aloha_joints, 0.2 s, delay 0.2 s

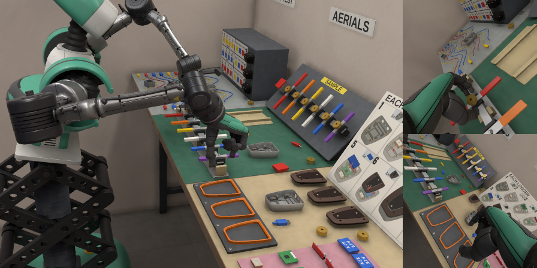R joints 78 116 -54 105 124 -68 -34, 397 -502 173, 0 0 -100, 91 42 0, 32, tips 15 14 125, 15 79 125, 7 44 74, -10 40 66, -21 39 59. L joints 138 7 -120 99 108 -98 157, 465 49 73, 0 0 -100, -18 -98 0, 35, tips 15 -22 124, 23 -72 125, 7 -71 125, -10 -40 66, -21 -39 59. Torso joints 158. Base. Camera 64 -1384 670, 27 86 -42, 96 -28 4
[2.409, 0.129, -2.099, 1.736, 1.887, -1.708, 2.741, 0.36, 0.015, -0.022, 0.124, 0.023, -0.072, 0.125, 0.007, -0.071, 0.125, -0.010, -0.040, 0.066, -0.021, -0.039, 0.059, 1.367, 2.018, -0.940, 1.824, 2.160, -1.186, -0.590, 0.34, 0.015, 0.014, 0.125, 0.015, 0.079, 0.125, 0.007, 0.044, 0.074, -0.010, 0.040, 0.066, -0.021, 0.039, 0.059, 0.158, 0.000, 0.000, 0.000]

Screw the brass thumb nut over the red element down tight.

[2.415, 0.135, -2.096, 1.755, 1.869, -1.698, 2.717, 0.15, 0.015, -0.031, 0.124, 0.023, -0.064, 0.125, 0.007, -0.063, 0.125, -0.010, -0.040, 0.066, -0.021, -0.039, 0.059, 1.367, 2.019, -0.940, 1.824, 2.160, -1.186, -0.591, 0.33, 0.016, 0.015, 0.124, 0.015, 0.079, 0.126, 0.007, 0.044, 0.074, -0.010, 0.040, 0.066, -0.021, 0.039, 0.059, 0.158, 0.000, 0.000, 0.000]
